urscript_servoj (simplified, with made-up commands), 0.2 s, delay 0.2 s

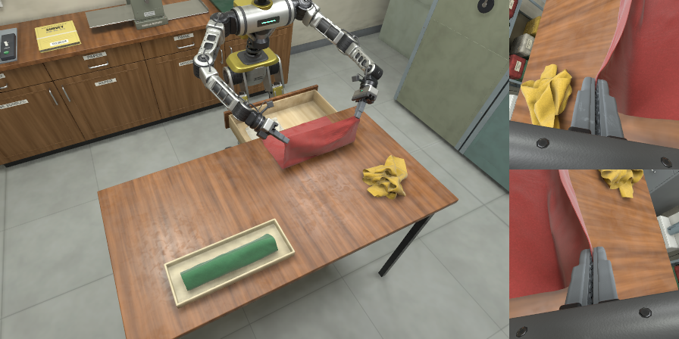R joints 82 39 -93 53 -39 41 -122, 682 -209 949, 53 66 -53, 71 0 70, 2. L joints 63 29 -50 57 -87 51 -101, 684 143 950, 53 -66 -53, -71 0 -71, 2. Torso joints 391. Base. Camera 1453 -721 1845, -58 28 -76, 43 90 1
right: servoj([1.4322, 0.6822, -1.6196, 0.9217, -0.6813, 0.7121, -2.1215])
right: rq_move(251)
left: servoj([1.1065, 0.5041, -0.8777, 0.9975, -1.5114, 0.8874, -1.7708])
left: rq_move(251)
set_torso([0.391])
set_base([0.000, 0.000, 0.0000])

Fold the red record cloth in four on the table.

right: servoj([1.4364, 0.7007, -1.6252, 0.9571, -0.6879, 0.6970, -2.1083])
right: rq_move(255)
left: servoj([1.0991, 0.5184, -0.8805, 1.0277, -1.5172, 0.8821, -1.7514])
left: rq_move(255)
set_base([0.000, 0.000, 0.0002])
